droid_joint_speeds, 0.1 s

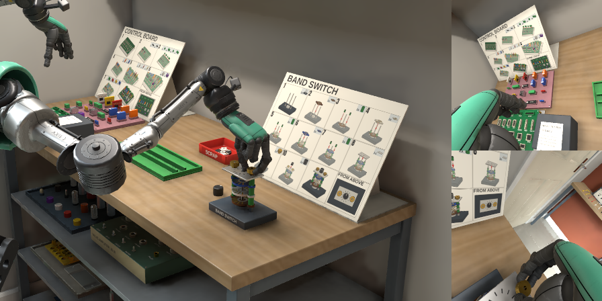R joints -45 62 78 100 39 -101 68, 250 -726 975, 0 0 -100, -14 -99 0, 13, tips 15 33 124, 24 60 125, 6 61 125, -10 43 56, -22 42 51. L joints 121 13 -81 90 -105 96 -105, 506 -67 1128, 0 0 -100, -100 0 0, 96, tips 15 12 123, 21 -106 124, 4 -106 125, -13 -107 122, -28 -104 102. Torso joints 209. Base. Camera -1091 -1107 1525, 89 30 -34, 32 -95 1

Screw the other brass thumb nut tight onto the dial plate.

[0.01, -0.22, 0.12, 0.13, 0.11, 0.35, -0.67, 0.87, -0.010, -0.049, 0.010, 0.007, 0.028, 0.005, 0.000, 0.024, 0.004, 0.000, 0.000, 0.000, 0.000, 0.000, 0.000, 0.00, 0.00, 0.00, 0.00, 0.00, 0.00, 0.00, 0.00, 0.000, 0.000, 0.000, 0.000, 0.000, 0.000, 0.000, 0.000, 0.000, 0.000, 0.000, 0.000, 0.000, 0.000, 0.000, 0.000, 0.000, 0.000, 0.00]
